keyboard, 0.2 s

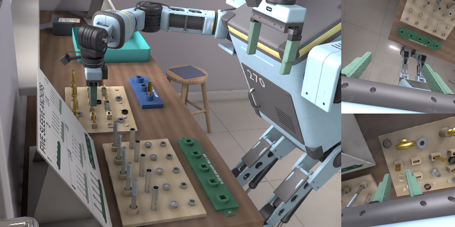R -201 575 1129, 0 100 0, -24 -1 97, 32. L 235 270 795, 0 100 0, -41 0 91, 110. Base. Camera 689, 4 47 88, 100 -9 0

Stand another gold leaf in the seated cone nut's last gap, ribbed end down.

R> d1 f7
